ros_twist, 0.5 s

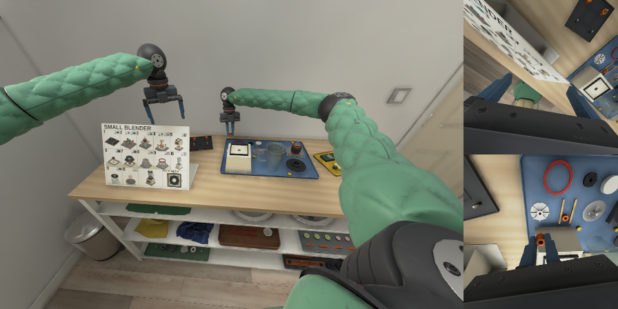R 865 -371 134, -24 6 -97, -27 -96 0, 16. L 798 -56 320, 0 0 -100, 0 -100 0, 110. Base. Camera 145 -41 597, 71 -34 -62, -42 -91 0

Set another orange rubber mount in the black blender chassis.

right_twist: {linear: {x: 0.176, y: 0.193, z: -0.034}, angular: {x: 0.00, y: 0.01, z: 0.42}}
right_gripper: {position: 0.015}
left_twist: {linear: {x: 0.001, y: 0.001, z: 0.000}, angular: {x: 0.00, y: 0.00, z: 0.00}}
left_gripper: {position: 0.110}
cmd_vel: {linear: {x: 0.000, y: 0.000}, angular: {z: 0.000}}
